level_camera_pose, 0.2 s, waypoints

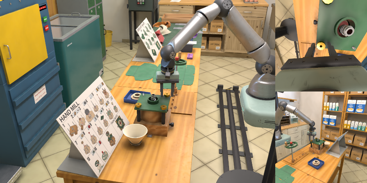R 137 688 1299, 0 100 0, -100 0 1, 42. Base. Camera 851, -1 46 89, 100 2 0
R534672575500600500400500501042 B500500500

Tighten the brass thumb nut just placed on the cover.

R534672575500600499406499467042
